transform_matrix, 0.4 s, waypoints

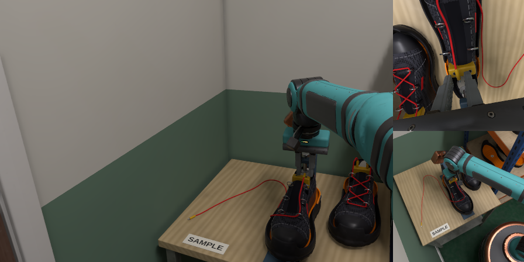R 591 376 152, 14 3 -99, -23 97 0, 20. Camera -238 77 615, 73 58 -36, 61 -79 -7
matrix: -0.963 -0.232 0.138 0.591 -0.230 0.973 0.032 0.376 -0.142 -0.001 -0.990 0.152; gripper: 0.020

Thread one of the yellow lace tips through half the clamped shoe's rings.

matrix: -0.973 -0.233 -0.003 0.569 -0.233 0.973 -0.001 0.370 0.003 -0.001 -1.000 0.155
